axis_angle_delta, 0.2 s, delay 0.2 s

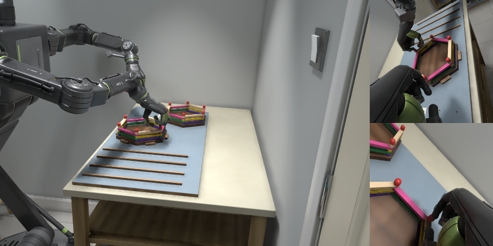R 529 129 72, 2 1 -100, 96 26 2, 8, tips 18 30 107, 18 62 105, 7 44 74, -10 40 66, -21 39 59. L 365 367 139, -1 -1 -100, -50 87 0, 8, tips 18 -31 106, 18 -64 108, 6 -43 74, -10 -40 66, -21 -39 59. Base. Camera 760 -1135 557, -9 94 -34, 99 11 5

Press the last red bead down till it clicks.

right position: -0.3 -0.2 -1.7; rotation: -0.52 0.85 -0.06 1.3; gripper: 1.1; thumb: 0.0 0.0 0.0; index: -0.3 0.7 0.9; middle: 0.0 0.0 0.0; ring: 0.0 0.0 0.0; little: 0.0 0.0 0.1
left position: 0.0 0.0 0.0; rotation: -0.11 0.99 0.07 0.1; gripper: 0.8; thumb: 0.0 0.0 0.0; index: 0.0 0.0 0.0; middle: 0.0 0.0 0.0; ring: 0.0 0.0 0.0; little: 0.0 0.0 0.0
base: 0.0 0.0 0.0
